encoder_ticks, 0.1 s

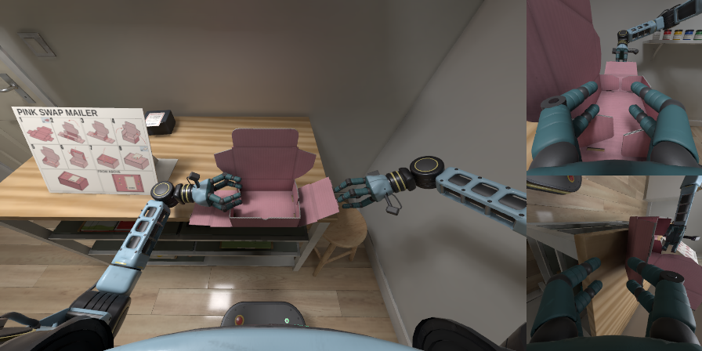R joints 64 77 -85 94 140 -62 -98, 440 -260 64, 4 79 -61, -3 61 79, 34, tips 19 -25 131, 19 25 131, -19 26 131, -19 -26 131. L joints 8 22 -9 91 112 -78 5, 450 81 91, 7 -100 0, -100 -7 0, 43, tips 19 30 131, 19 -30 131, -19 -30 131, -19 30 131. Torso joints 713. Base. Head 0 50. Camera 128 -2 549, 64 0 -77, 0 -100 0
2776,2923,1083,3118,3639,1345,936,34,19,-25,131,19,25,131,-19,26,131,-19,-26,131,2134,2303,1945,3079,3325,1165,2103,43,19,30,131,19,-30,131,-19,-30,131,-19,30,131,713,0,0,2048,2047,2616

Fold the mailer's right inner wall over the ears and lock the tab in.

2814,2910,1086,3212,3545,1400,1081,35,19,-25,131,19,25,131,-19,26,131,-19,-26,131,2134,2300,1943,3066,3324,1160,2094,44,19,29,131,19,-30,131,-19,-31,131,-19,33,131,712,0,0,2048,2047,2616
